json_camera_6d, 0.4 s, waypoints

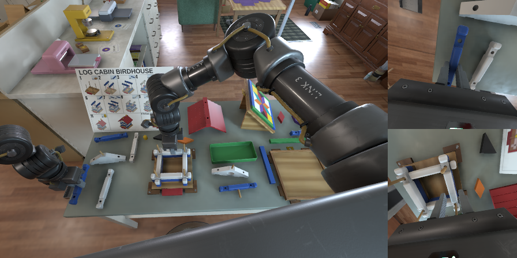R -82 74 669, 0 59 81, -3 -81 59, 30. L -439 213 637, 0 58 81, 100 -3 2, 17. Base. Head -12 54. Camera 692, 0 -59 -81
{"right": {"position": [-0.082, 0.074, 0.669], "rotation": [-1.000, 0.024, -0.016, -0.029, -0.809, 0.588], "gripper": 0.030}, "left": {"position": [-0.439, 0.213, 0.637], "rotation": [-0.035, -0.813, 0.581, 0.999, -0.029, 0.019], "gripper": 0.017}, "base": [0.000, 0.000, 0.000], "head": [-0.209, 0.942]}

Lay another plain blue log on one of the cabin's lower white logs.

{"right": {"position": [-0.041, 0.038, 0.633], "rotation": [-0.986, -0.134, 0.096, 0.165, -0.796, 0.582], "gripper": 0.030}, "left": {"position": [-0.365, 0.164, 0.598], "rotation": [-0.034, -0.808, 0.589, 0.999, -0.028, 0.019], "gripper": 0.009}, "base": [0.000, 0.000, -0.001], "head": [-0.205, 0.941]}
